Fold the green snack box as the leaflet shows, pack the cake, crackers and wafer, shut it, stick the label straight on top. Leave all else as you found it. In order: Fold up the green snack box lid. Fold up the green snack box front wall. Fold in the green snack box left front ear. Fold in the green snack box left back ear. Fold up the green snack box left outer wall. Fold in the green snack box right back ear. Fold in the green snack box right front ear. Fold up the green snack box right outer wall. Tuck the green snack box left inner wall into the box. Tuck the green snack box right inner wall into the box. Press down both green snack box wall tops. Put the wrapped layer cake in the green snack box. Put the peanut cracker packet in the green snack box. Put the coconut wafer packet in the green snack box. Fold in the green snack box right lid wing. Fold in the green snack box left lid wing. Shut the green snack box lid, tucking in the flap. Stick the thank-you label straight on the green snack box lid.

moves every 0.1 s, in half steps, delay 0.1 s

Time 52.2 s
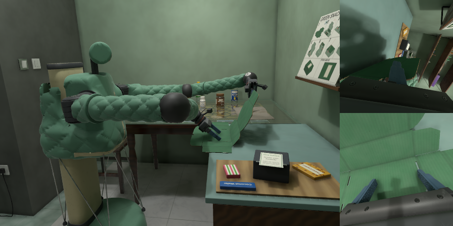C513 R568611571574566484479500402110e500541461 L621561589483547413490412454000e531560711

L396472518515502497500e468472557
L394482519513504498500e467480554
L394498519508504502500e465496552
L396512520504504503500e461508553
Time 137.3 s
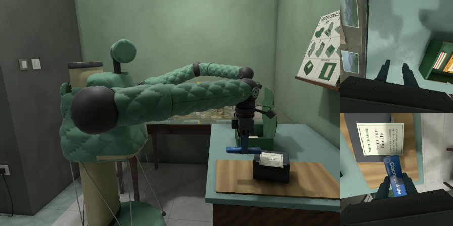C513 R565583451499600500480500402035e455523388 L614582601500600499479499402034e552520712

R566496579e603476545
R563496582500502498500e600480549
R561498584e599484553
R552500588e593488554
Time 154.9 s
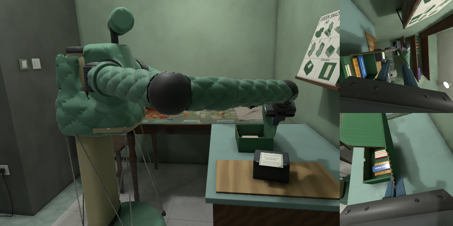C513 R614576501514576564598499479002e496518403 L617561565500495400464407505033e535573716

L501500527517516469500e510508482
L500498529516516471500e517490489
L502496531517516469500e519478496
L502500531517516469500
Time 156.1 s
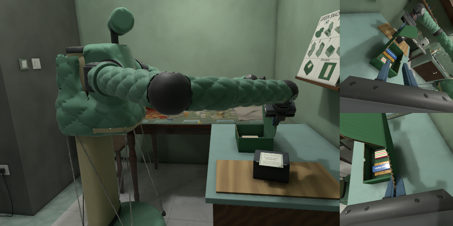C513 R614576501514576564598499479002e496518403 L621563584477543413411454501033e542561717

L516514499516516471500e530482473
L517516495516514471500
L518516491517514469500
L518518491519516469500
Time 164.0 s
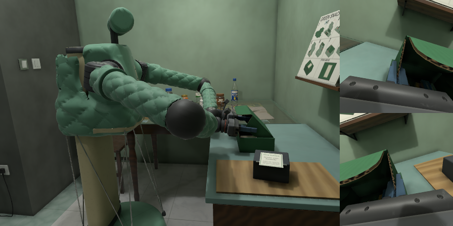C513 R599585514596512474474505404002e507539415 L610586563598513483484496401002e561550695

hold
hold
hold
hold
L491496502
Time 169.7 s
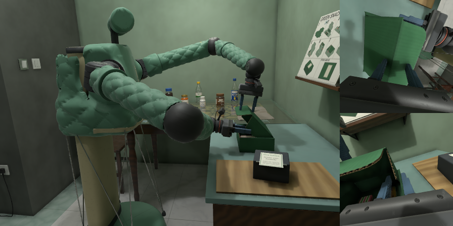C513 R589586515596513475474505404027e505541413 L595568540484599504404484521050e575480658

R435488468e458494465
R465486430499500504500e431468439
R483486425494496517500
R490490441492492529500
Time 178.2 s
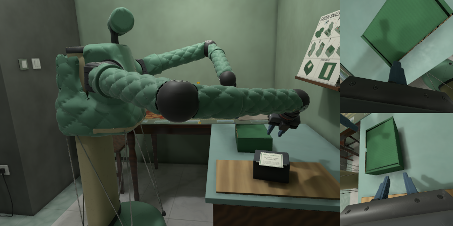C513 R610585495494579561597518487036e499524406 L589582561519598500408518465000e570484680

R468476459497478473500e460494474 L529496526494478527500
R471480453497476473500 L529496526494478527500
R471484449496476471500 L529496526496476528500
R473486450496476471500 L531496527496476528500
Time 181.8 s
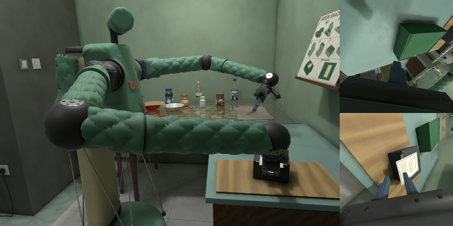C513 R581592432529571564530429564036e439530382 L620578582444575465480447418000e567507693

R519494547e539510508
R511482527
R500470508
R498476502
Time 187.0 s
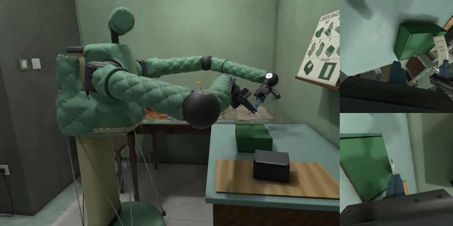C513 R604569534569571484569429484000e519535426 L620578583443575465480447418000e567507693

hold
R494512499
R488526500 L496496491
R479528502e496516499 L487498454
R473520505 L478500416
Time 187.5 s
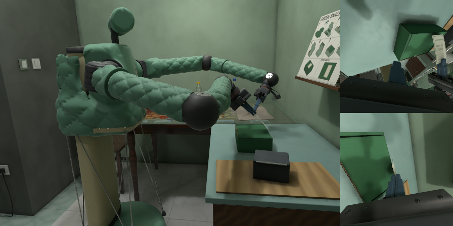C513 R603572534569571484569430484000e518537425 L620578582443575465480447418000e567507693

R469520504 L472500394e535510419
R471524504 L472500394e534504415
R474526505 L474498395e529512418
R476528505 L474500399e527514416
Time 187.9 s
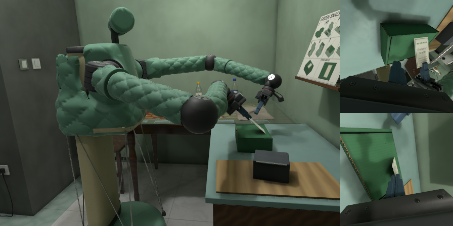C513 R598578535569571484569429484000e517540425 L615579561443575466480447418000e573507680

R480530506 L474500399e526512411
R483530505 L474504399e525520409
R487532502 L478528416e518530422
R492532500 L484546440500498500500
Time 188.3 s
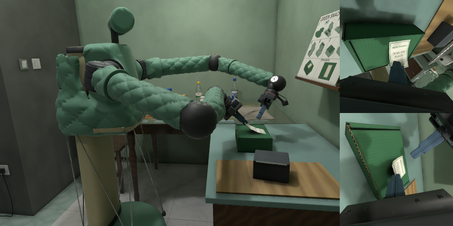C513 R594585536569571484569429484000e516544425 L610580539443575466480447418000e577508664

R496518501 L492532468
hold
R497496504 L498496502
hold
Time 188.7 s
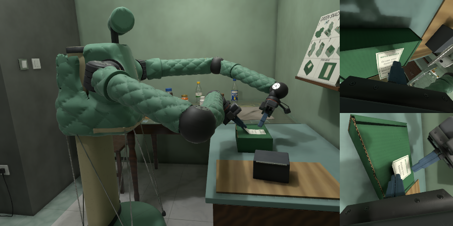C513 R593590536569571484569430484000e515546425 L608587531443575465481447417000e579512657

hold
R498498500
L500504500
L500516500
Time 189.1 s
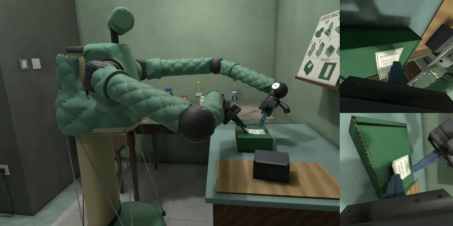C513 R592590536569571484569430484000e515546425 L608587531443575465481447417000e579512657

L500524500
L498526502
L498518502
L498508502
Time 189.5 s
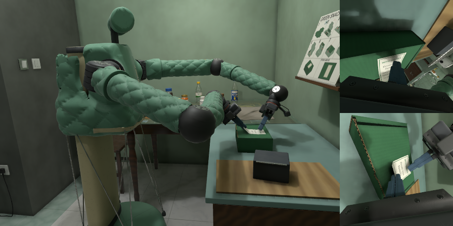C513 R592590536569571484569430484000e515546425 L609592530443575465481447417000e579515656

L498496502500502498500
Re502504502 L498482500e503496484
L481476504e500490498
L451484512e496494520
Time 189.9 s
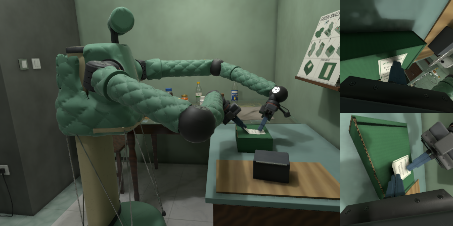C513 R593590536569571484569430484000e515546425 L608590530444575466480447418000e579513657

L446502516
L474516509
R498500502500500500514 L492522500
L500510498
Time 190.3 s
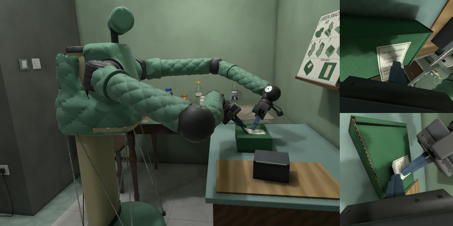C513 R592589536569571484569429484000e515546425 L600592533444575466480447418000e578513661

hold
hold
hold
hold
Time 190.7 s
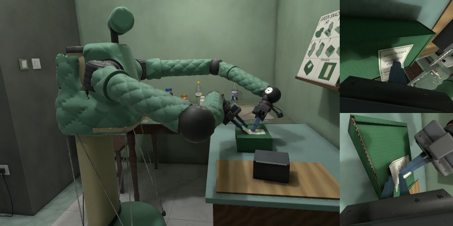C513 R593590536569571484569429484014e515546425 L600593533443575466480447418000e578514661

R491488502
R481476504
R470466506
R466462507
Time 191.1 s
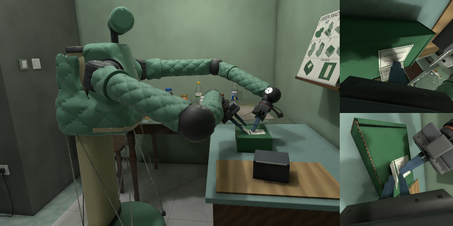C513 R591587536569571484569429484014e515545425 L600593533443575466480447418000e578514661

R471450500
R481432484
R482428460500500500516 L498494500
R474448438e454466446 L498482500
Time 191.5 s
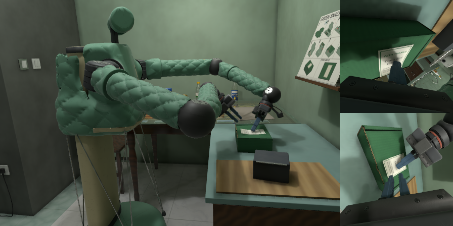C513 R585576535569571484569429484014e515541423 L600593533443575466480447418000e578514661

R466468424500500500530e437476438 L476476505e499494504
R460478416e422480431 L436484514e497490524
R457484418500500500516 L431500517e495502524
R461486421 L465518509e500520502
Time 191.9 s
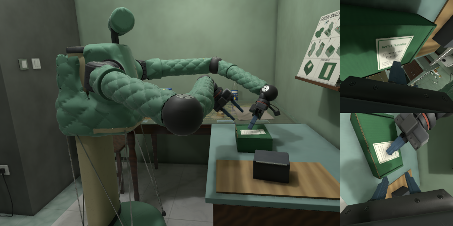C513 R578569519569571485569429484045e501534409 L594590534444575466480447417000e577511665

R463488419500502500515 L493522505e504522489
R464488417
R472488437 L502494502
R485492473 L500476502
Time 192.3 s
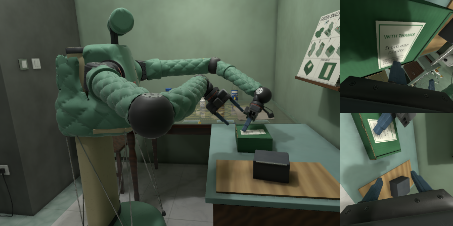C513 R570566501569571484569429484076e481531395 L590593535443575466480447418000e577513667

L500472502
L499482504
hold
hold
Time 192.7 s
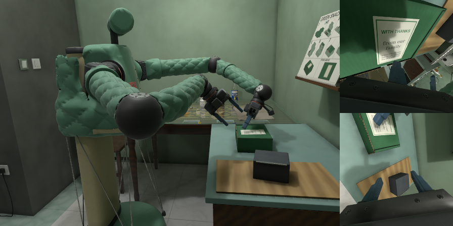C513 R568565498569571484569429484076e476530393 L590589535444575466480447418000e577511667

hold
hold
R499496504
R499496506
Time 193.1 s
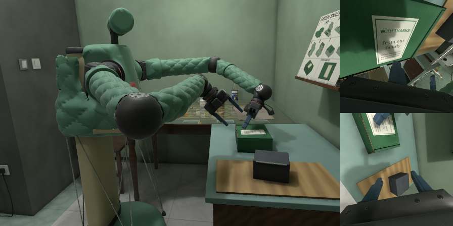C513 R568565497569571484569429483076e476530393 L590589535444575466480447417000e577511667

hold
hold
hold
L500462520
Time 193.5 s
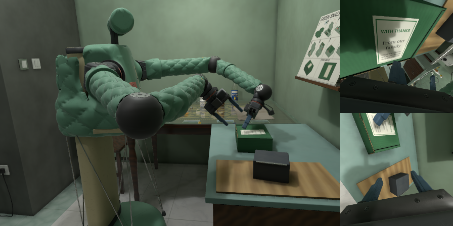C513 R568565498569571484569429483076e477530393 L590589535444575466480447418000e577511667

L501432543500500500514e491472533
L507432565e484468550
L511454576500500500540e481486553
L517472585500500502540e481502553
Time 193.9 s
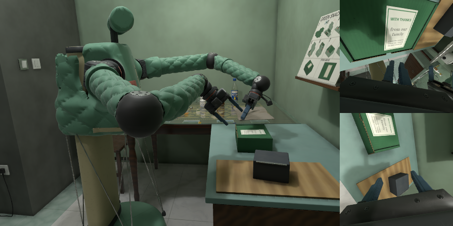C513 R568566498569571484569429484076e477529393 L591578545444575466480447417024e574505676

L523474588500500500540e478496557
L521482588500500500523e480498549
L519482588
L521480590
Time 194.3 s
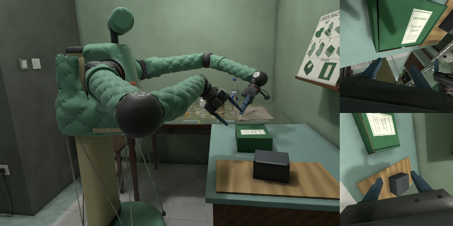C513 R568565498569571484569429484076e476529393 L596573566444575465480447418077e567503694

R498496502 L521482590e476504546
L519482588e478500540
L518482581e478500536
L510488551
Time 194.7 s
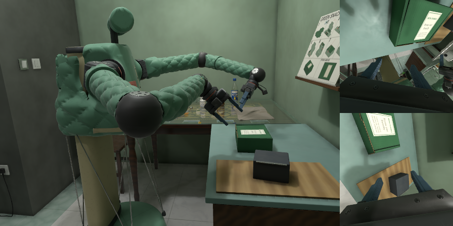C513 R568565498569571484569429484076e476529393 L601570583444575465480447418077e561502703

hold
L498498500
L498498498
hold
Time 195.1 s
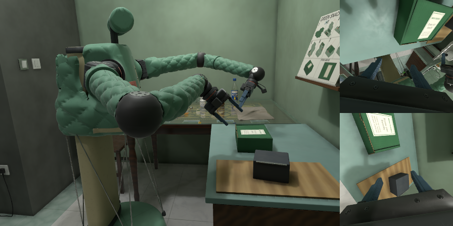C513 R568565498569571484569429484076e476529393 L602569588444575465480447418077e559502707

hold
L496496499
L496496497
hold
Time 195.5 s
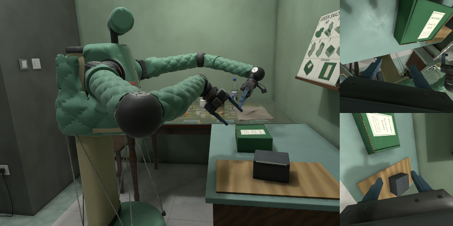C513 R568565498569571484569429484076e476529393 L601569587444575465480447418077e559502707

hold
hold
hold
hold
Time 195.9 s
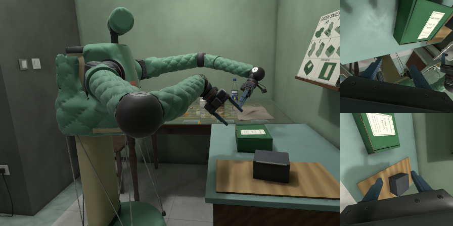C513 R568565498569571484569429484076e476529393 L602569587444575465480447418077e559502707

hold
hold
hold
hold
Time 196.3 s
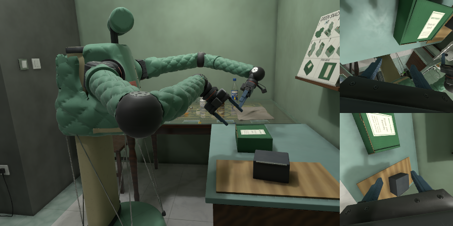C513 R568565498569571484569429484076e476529393 L602569587444575465480447418077e559502707

done
